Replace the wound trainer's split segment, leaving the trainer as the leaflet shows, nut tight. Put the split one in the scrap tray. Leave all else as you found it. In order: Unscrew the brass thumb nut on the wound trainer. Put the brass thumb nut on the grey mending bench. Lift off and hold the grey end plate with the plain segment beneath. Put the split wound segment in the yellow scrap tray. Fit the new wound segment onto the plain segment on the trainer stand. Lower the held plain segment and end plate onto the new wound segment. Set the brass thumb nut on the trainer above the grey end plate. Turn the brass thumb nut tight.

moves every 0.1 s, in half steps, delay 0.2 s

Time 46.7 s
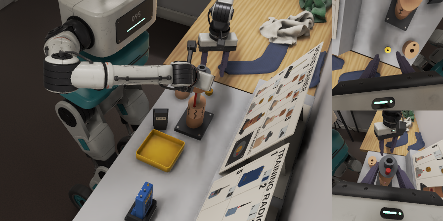C546 R541715499531565570591500459057e447664435 L555745536500600499401500489081e571669610

R473446456 L482468445484524503500
R456472428 L479464435482528502500e498492480
R447488414 L476466432480530502500e497492476
R445494413 L476472432480530504500
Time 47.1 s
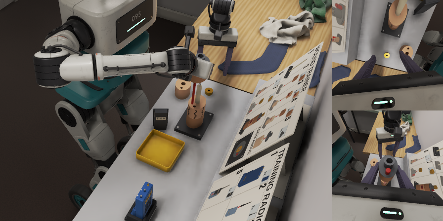C546 R535703489532564570591500459057e439662435 L552737525497599489400498507085e570667606

R445496415 L474484433480530504500
R447496414 L472496431480528504500
R447496412 L469510430480528502500
R447496412 L470524432482526502500
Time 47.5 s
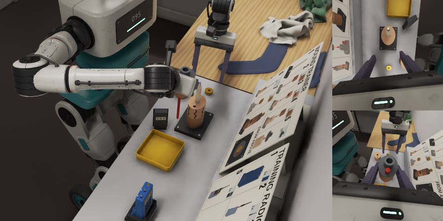C546 R523701470532564570591500459057e427667433 L546733510490597476405498530085e571669599

R447496412 L475544443488516502500
R445496413e480518496 L481560454
R445496415e486518496 L486558469
R448496416 L490546482
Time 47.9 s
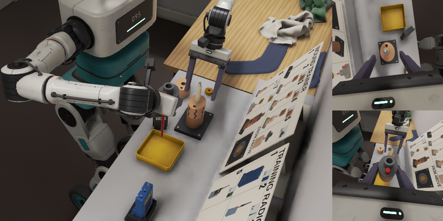C546 R511700450532564570591500458057e421671432 L540742497486594469409500542085e571675589

R456498428 L496526495
R468498447
R483498472
hold
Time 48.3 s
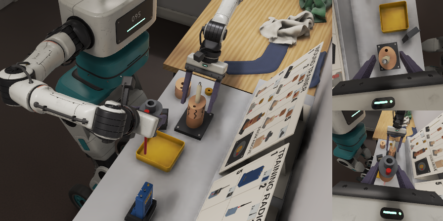C546 R501699434532564570591500458057e421672431 L539749495486594469409500542085e571678587

hold
hold
hold
hold
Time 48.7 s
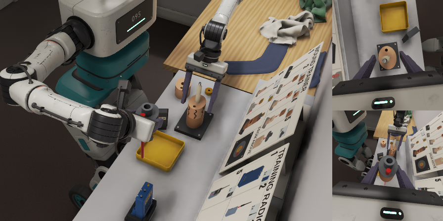C546 R500699433531564570591500459057e421672431 L539748495486594469409500542085e571678587

R500500500 L500500500500500500460
L500500500500500500460
L500500500500500500460
L500500500500500500460
L500500500500500500490
L500500500500500500490
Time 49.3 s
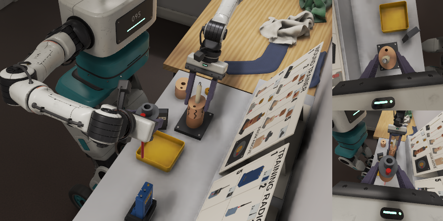C546 R500700433531564570591500459057e421672431 L539748495486594469409500542057e571678587

L500500500500500500490
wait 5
L500472500
L500442500
L500424500e491462505
L500418500e489460504
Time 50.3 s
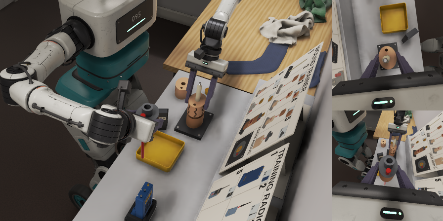C546 R500700433531564570591500459057e421672431 L539742495486594469409500542057e571676587

L500414500e488462502
L500416500e487466500
L500416500e485464499
L497418497
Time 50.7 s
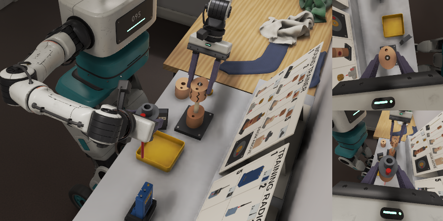C546 R500700433531564570591500459057e421672431 L539724495486594469409500542057e568667588

L483430478
L465446457
L448476437
L439506427
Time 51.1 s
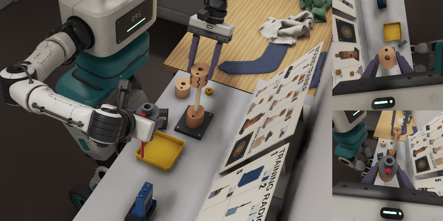C546 R500700433531564570591500459057e421672431 L535708490486594469409500542057e563660582

L440534429
L445550434
L450562441498502501500
L453570446
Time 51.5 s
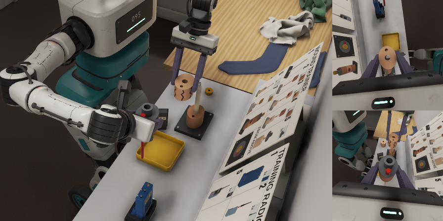C546 R500700433531564570591500459057e421672431 L522714474486594470409500542057e555661565

L454576448
L457580451e472532452
L467586462e480534462
L479590475e491542473
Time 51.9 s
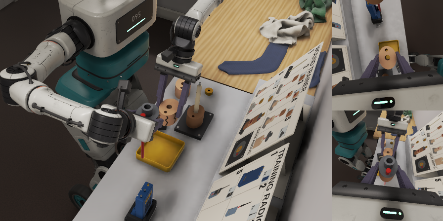C546 R500700433531564570591500459057e421672431 L512731463485594470410500543057e549668553

L492580488e500538485
L497562497e505528494
L499534503e504514499
L501510502
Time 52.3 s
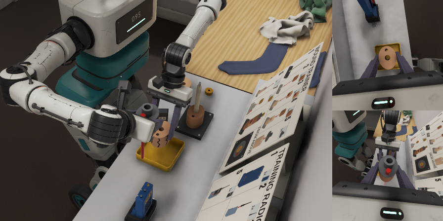C546 R500700433531564570591500459057e421672431 L509748459485594469409500543057e547676549

hold
hold
L503522501
L503544503
